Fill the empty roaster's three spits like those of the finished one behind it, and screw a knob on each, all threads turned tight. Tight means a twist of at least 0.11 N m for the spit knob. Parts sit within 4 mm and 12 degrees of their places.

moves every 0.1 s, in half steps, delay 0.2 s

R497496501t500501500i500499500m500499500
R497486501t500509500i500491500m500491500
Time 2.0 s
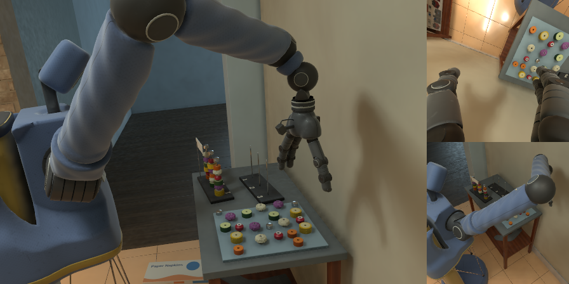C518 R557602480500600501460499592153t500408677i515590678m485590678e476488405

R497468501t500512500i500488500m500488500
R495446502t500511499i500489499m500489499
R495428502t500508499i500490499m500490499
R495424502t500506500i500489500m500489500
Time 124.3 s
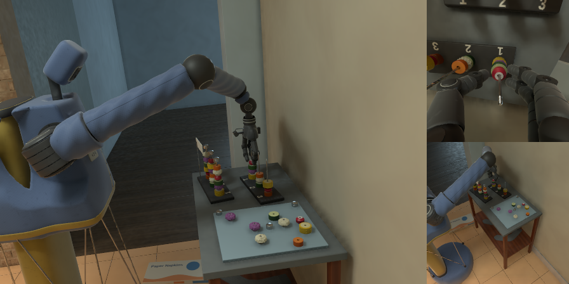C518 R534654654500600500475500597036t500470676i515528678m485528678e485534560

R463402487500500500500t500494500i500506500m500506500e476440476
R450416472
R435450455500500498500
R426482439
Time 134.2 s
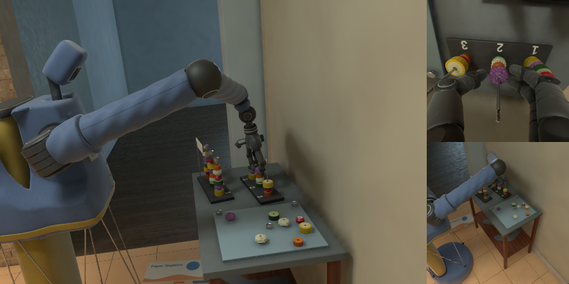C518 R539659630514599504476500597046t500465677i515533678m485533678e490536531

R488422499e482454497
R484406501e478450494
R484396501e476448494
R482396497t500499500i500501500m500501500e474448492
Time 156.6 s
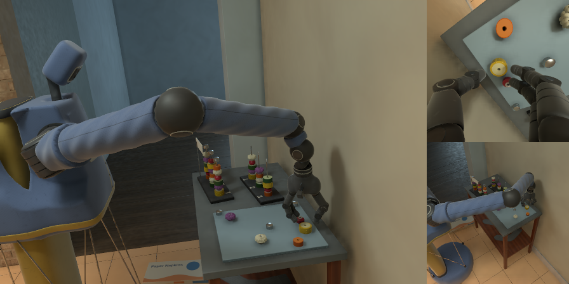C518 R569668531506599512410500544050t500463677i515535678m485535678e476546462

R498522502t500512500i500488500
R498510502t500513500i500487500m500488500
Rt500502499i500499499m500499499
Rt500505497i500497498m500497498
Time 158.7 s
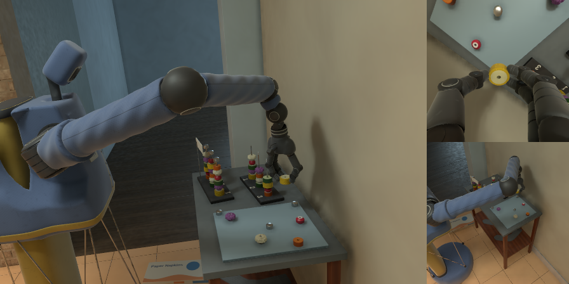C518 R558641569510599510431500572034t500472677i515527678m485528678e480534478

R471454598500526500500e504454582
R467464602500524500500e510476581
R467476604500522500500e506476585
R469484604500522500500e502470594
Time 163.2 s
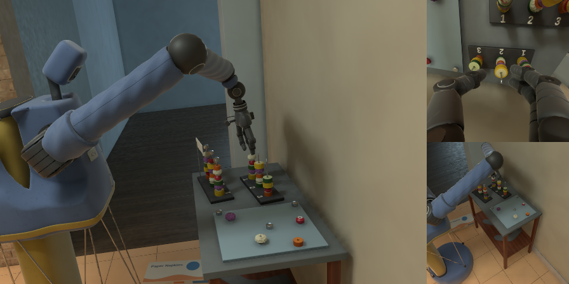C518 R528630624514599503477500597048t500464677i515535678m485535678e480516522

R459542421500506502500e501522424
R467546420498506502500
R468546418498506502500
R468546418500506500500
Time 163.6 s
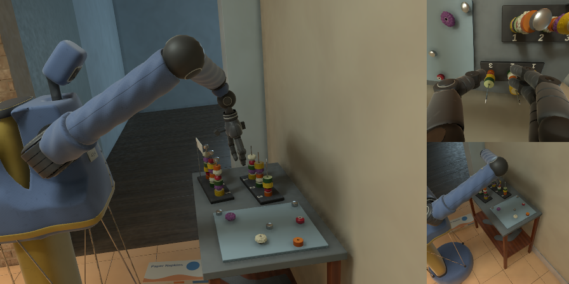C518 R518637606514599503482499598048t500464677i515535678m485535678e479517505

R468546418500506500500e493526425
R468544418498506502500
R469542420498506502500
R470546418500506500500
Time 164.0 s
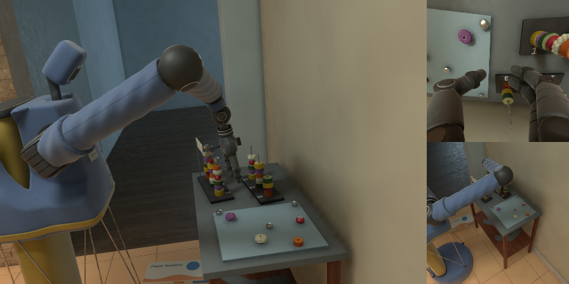C518 R511648588514599502487499599048t500464677i515535678m485535678e478523488

R469544422500506500500e483530427
R471538430e484526443
R476530444498504500500e485522449
R483522461
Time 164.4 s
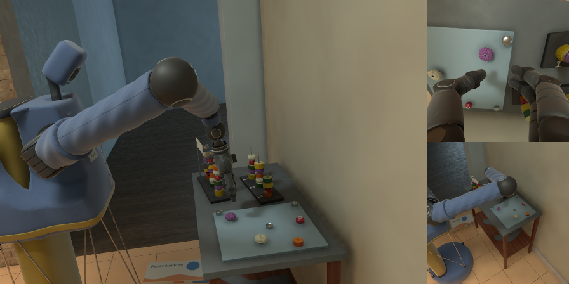C518 R505658569514599502491499600048t500464677i515535678m485535678e474529471

R490512477
R495502492500502502500
R498498498
hold
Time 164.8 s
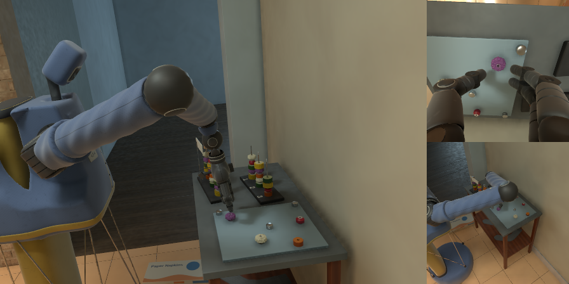C518 R502663561514599501493500600048t500464677i515535678m485535678e472532463

hold
hold
R498518502
R498540502
R500550500
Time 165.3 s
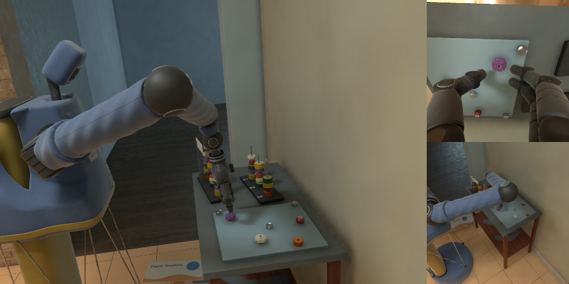C518 R502663561514599501493499600048t500464677i515535678m485535678e472533463

R500548500t500505500i500495500m500496500e516532507
R498536500t500513500i500488500m500488500
R496522502t500513500i500488500m500488500
R498510502t500512500i500487500m500488500
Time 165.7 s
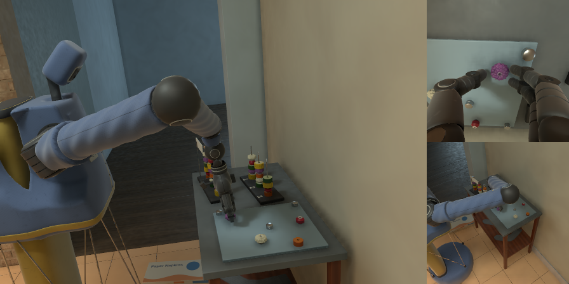C518 R502674561513599501493500600043t500467677i515532678m485532678e475539464

Rt500503498i500498499m500499499
Rt500506497i500497498m500498498
Rt500510495i500495497m500495497
Ri500494498
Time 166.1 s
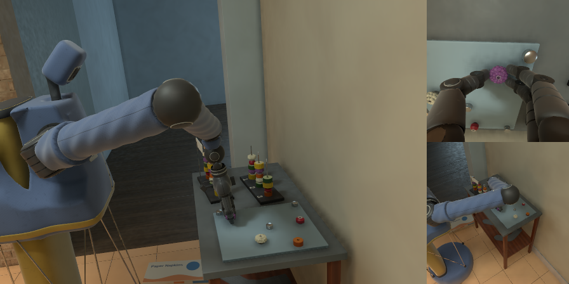C518 R502676561514599502493499600031t500472678i515526679m485526679e476541464

Rt500509497
hold
hold
R498476502
R502452506
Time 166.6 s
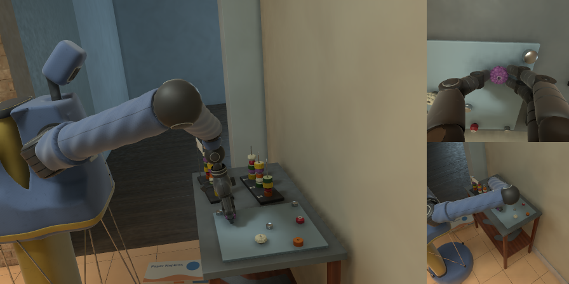C518 R502676561513599502493499600030t500474676i515526678m485526678e476541464

R513428519498498498500e487456509
R526414534498496500500e490448523
R541418547498494500500e500458536
R552428556500494500500e505466542
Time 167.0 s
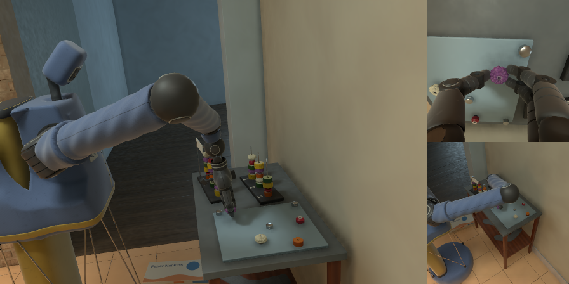C518 R504667562514599502493499600030t500474676i515526678m485526678e474535465

R556434560500494500500e509470549
R554434560500494500500e508470553
R554430560500494500500e506470555
R554430560500492498500e506474555
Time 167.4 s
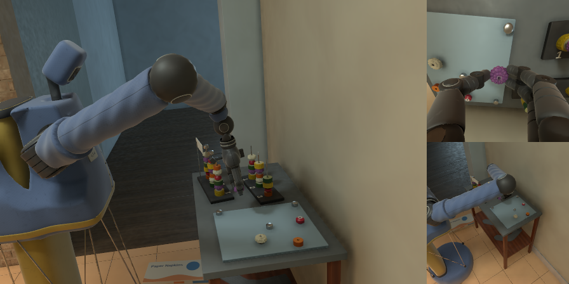C518 R515651574514599502488500599030t500474676i515526678m485526678e475526475

R554434560500492498500e506476557
R554434560500494498500e508478563
R558440564500494498500e509482569
R560454566500494500500e513490573
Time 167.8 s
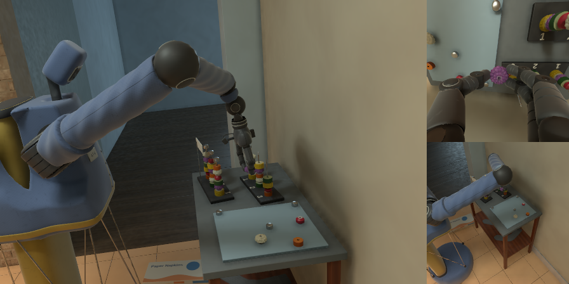C518 R527637587513599502482500598030t500474676i515526678m485526678e476519488

R556474562500494500500e515500571
R548492553500494498500e516508561
R532506534
R513514517
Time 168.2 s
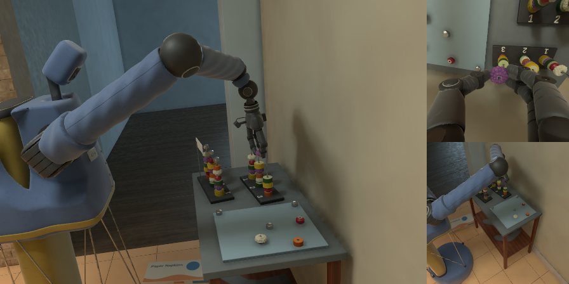C518 R541627601512599503478500597030t500474676i515526678m485526678e478515504

hold
R498500502
hold
hold
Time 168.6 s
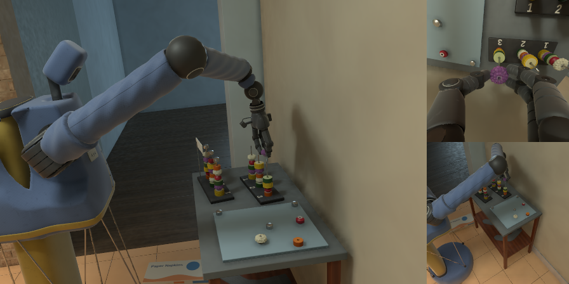C518 R545629605513599503476500597030t500474676i515526678m485526678e480517510

hold
hold
hold
R496510502
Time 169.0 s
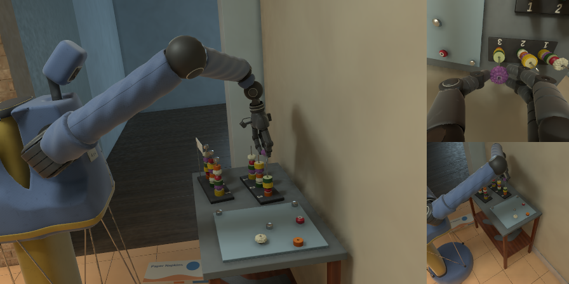C518 R546629606513599503476500597030t500474676i515526678m485526678e480517510

R496522504
R498524502
R498522502
R498534502
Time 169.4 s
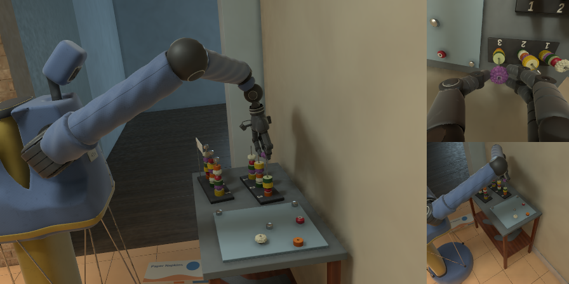C518 R545633606513599503476500597030t500474676i515526678m485526678e481519510

R498550502
R498566502e520538505
R498572502e520540505
R498556502
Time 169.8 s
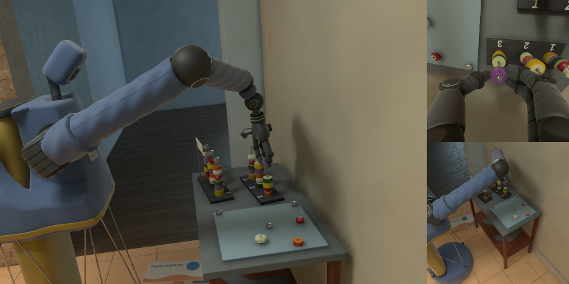C518 R545642606513599503476500597030t500474676i515526678m485526678e483524510

R496534502t500506499i500495499m500495499
R496512502t500502500i500498500m500498500
Rt500499500i500501500m500501500
Rt500498500i500502500m500502500
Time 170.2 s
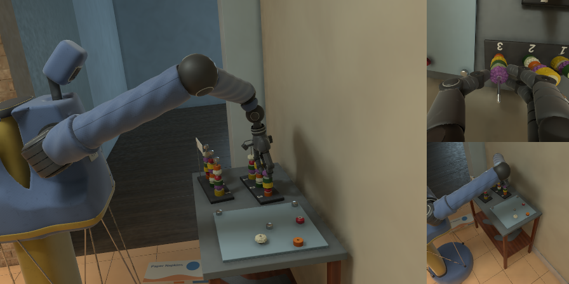C518 R545654606513599503476500597031t500474676i515526678m485526678e487531510

Rt500497500i500503500m500503500
Rt500496500i500504500m500504500
Rt500495500i500505500m500505500
Rt500496500
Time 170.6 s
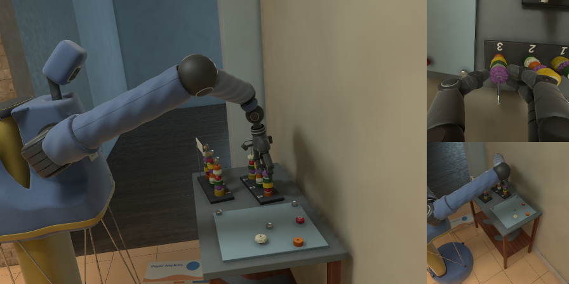C518 R545653606513599504476500597037t500470677i515529678m485529678e487531510

Rt500497500m500502500
hold
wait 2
R494476500
R490448499
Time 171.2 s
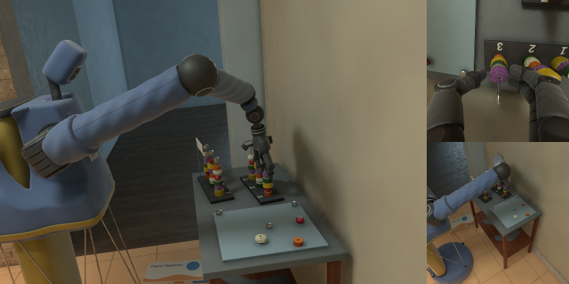C518 R545653606513599504476500597046t500465677i515533678m485533678e487531510

R486422499e480460495
R484404499e474448494
R484396497e472448492
R485402489t500503500i500497500m500497500e473454488
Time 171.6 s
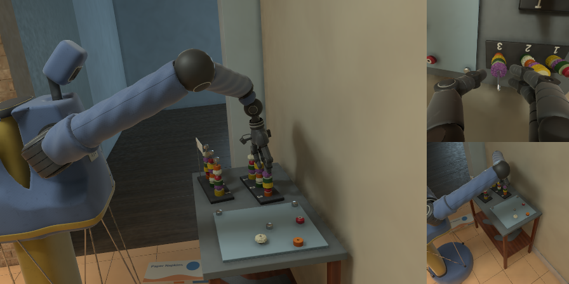C518 R544644605514599504476500597046t500465677i515533678m485533678e484525509

R495430458t500504499e476468466
R507462424500500502500t500502500e482486445
R514498407500500504500e488506435
R514522407
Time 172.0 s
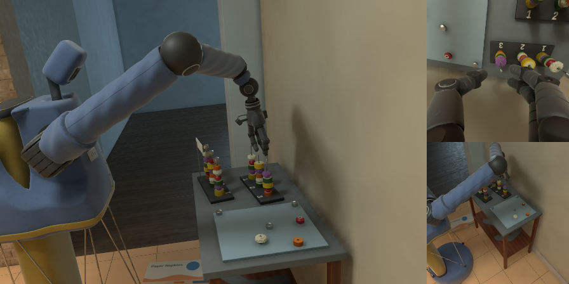C518 R542624601514599504476500597042t500467677i515532678m485531678e477514503

R514538409498500502500
R514542413498500502500
R514544413498500502500e498528446
R512546411498500502500e496528448
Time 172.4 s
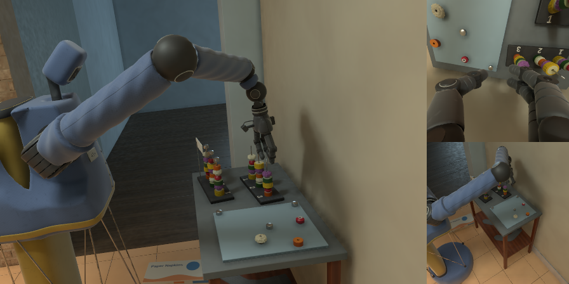C518 R546628580512599504476499597041t500468677i515531678m485530678e475517488

R512544413498500502500e494532445
R514544411500500502500e494534447
R516542411500500502500e493532449
R514544411e493534451
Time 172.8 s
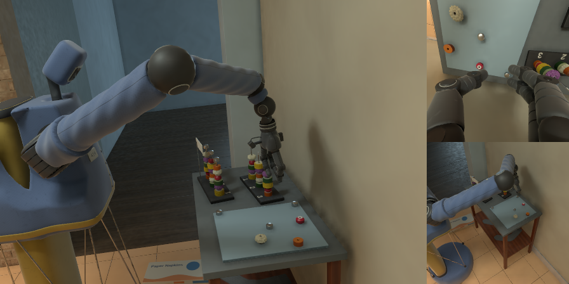C518 R549638559510599503476500597041t500468677i515531678m485530678e473523475

R514544413498500502500e493534455
R514544413e493534457
R514544413e495550450
R514542415498500502500e496564446
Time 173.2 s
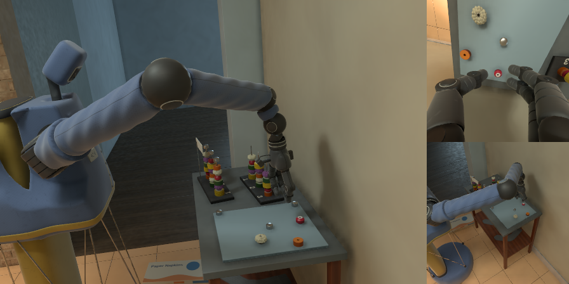C518 R553649539508600503476499597041t500468677i515531678m485530678e470529463

R511538423e495550460
R511530435e494530474
R505518456e497518484
R502510476e501512492
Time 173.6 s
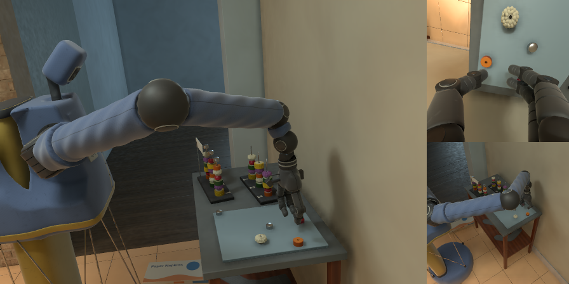C518 R557659520507600502476500597041t500468677i515531678m485530678e468539452

R501502490
R498500498500500500500
hold
R498496502
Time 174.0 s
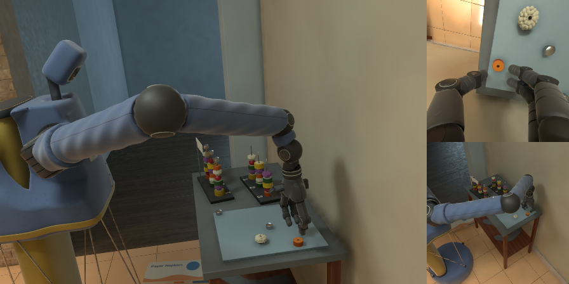C518 R558662513507600502476500597041t500468677i515531678m485530678e467541449

hold
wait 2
R498516502
R500538500
R500550500e514546497
